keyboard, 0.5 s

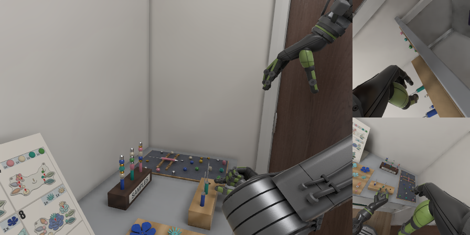R 305 35 588, 0 100 0, -80 0 60, 96, tips 15 -12 123, 21 106 124, 4 106 125, -13 107 122, -28 104 102. L 137 325 581, -99 -1 13, -13 3 -99, 14, tips 14 -26 124, 15 -67 126, 7 -43 74, -10 -40 66, -21 -39 59. Base. Camera 404, 1 21 98, 100 -3 0

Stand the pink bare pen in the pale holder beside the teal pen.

L> d7 r37 s1 l3
